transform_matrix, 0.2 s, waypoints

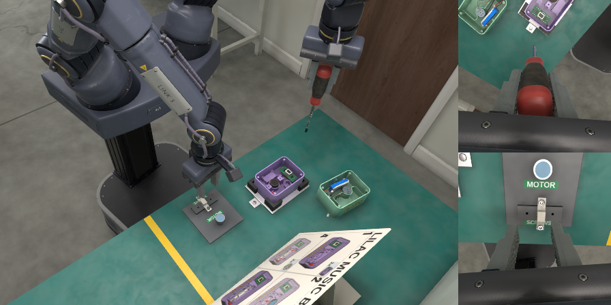R 434 -155 888, 0 0 -100, -5 -100 0, 36. L 535 96 1111, 0 0 -100, -93 -36 0, 29. Base. Camera 769 -506 1624, -39 49 -78, 75 66 4
right matrix: 0.999 -0.051 -0.001 0.434 -0.051 -0.999 -0.002 -0.155 -0.001 0.002 -1.000 0.888; gripper: 0.036
left matrix: 0.361 -0.933 0.000 0.535 -0.933 -0.361 0.001 0.096 -0.001 0.000 -1.000 1.111; gripper: 0.029
base: 0.000 0.000 0.000

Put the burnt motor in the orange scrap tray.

right matrix: 0.956 0.294 -0.002 0.456 0.294 -0.956 -0.002 -0.124 -0.002 0.001 -1.000 0.923
left matrix: 0.361 -0.933 0.000 0.535 -0.933 -0.361 0.001 0.096 0.000 0.000 -1.000 1.111; gripper: 0.000
